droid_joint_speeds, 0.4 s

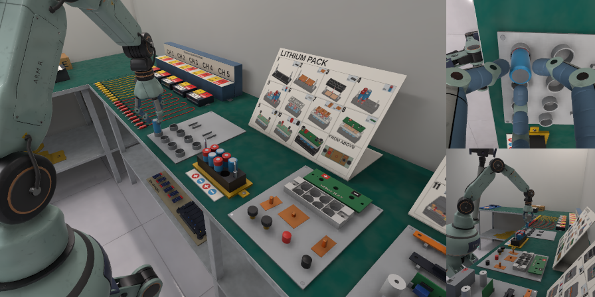R joints -40 23 99 -9 50 75, 364 319 71, 0 -1 -100, 87 -49 0, 30, tips 0 -23 147, 20 12 147, -20 12 147. Torso joints 178. Base. Camera 73 -491 490, 48 67 -57, 79 -62 -5

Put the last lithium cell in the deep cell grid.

[0.00, 0.01, 0.01, 0.00, -0.02, 0.00, 0.95, 0.000, 0.013, 0.000, -0.009, -0.005, 0.000, 0.012, -0.005, 0.000, 0.000, 0.000, 0.000, 0.000]
